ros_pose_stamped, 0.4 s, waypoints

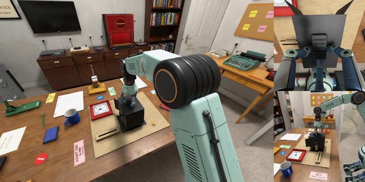R 531 -10 959, 2 -1 -100, -53 -85 0, 33, tips 0 -26 146, 24 14 146, -18 11 144. Base. Camera 58 172 1431, 72 -35 -60, -43 -90 0
pose: {position: {x: 0.5306, y: -0.0104, z: 0.9587}, orientation: {x: 0.962, y: -0.274, z: 0.008, w: 0.001}}
gripper: {position: 0.0332}
thumb: {thumb_x: 0.0000, thumb_y: -0.0260, thumb_z: 0.1459}
index: {index_x: 0.0235, index_y: 0.0137, index_z: 0.1460}
middle: {middle_x: -0.0177, middle_y: 0.0105, middle_z: 0.1443}
base: {forward: 0.0000, left: 0.0000, turn_left: 0.000}

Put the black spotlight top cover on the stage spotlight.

pose: {position: {x: 0.5305, y: -0.0102, z: 0.9526}, orientation: {x: 0.962, y: -0.274, z: 0.009, w: 0.001}}
gripper: {position: 0.0196}
thumb: {thumb_x: 0.0000, thumb_y: -0.0246, thumb_z: 0.1454}
index: {index_x: 0.0214, index_y: 0.0117, index_z: 0.1448}
middle: {middle_x: -0.0170, middle_y: 0.0093, middle_z: 0.1438}
